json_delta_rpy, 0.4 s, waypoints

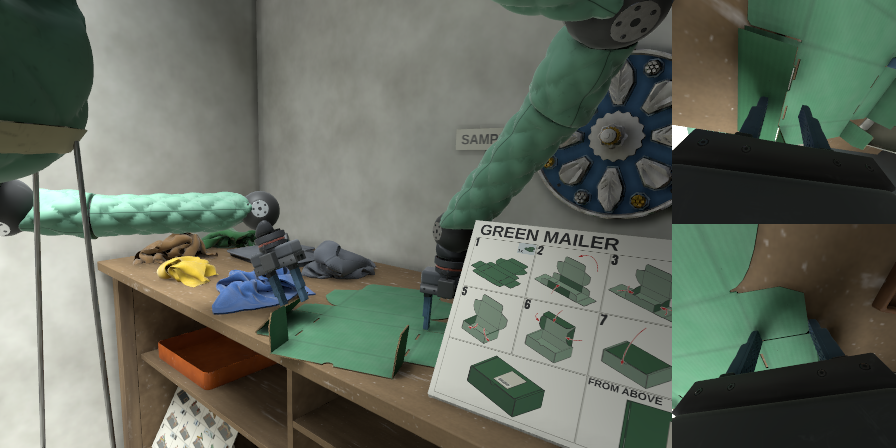R 672 -532 14, 1 6 -100, -18 -98 -6, 66. L 640 -205 60, -8 -39 -92, -17 -90 40, 44. Base. Camera -293 -523 379, 96 23 -15, 23 -97 1

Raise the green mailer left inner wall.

{"right": {"position": {"x": -0.3, "y": 1.0, "z": -1.7}, "rotation": {"roll": 0.5, "pitch": -0.1, "yaw": -0.1}}, "left": {"position": {"x": -2.2, "y": -8.7, "z": -14.3}, "rotation": {"roll": 0.4, "pitch": -0.3, "yaw": -0.1}}, "base": {"forward": 0.0, "left": 0.2, "turn_left": 0.0}}
